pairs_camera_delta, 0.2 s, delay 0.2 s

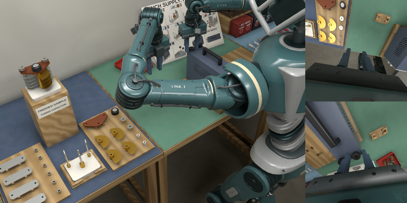R 171 -234 1461, 3 73 68, -94 26 -23, 35. L 6 -121 1225, 4 74 67, 82 -41 40, 34. Base. Camera 1001, -4 -74 -67

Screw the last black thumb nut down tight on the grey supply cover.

R: position x=+0 y=+0 z=+0 rotation rx=-1.0 ry=-20.9 rz=-19.1 | L: position x=+0 y=+0 z=+0
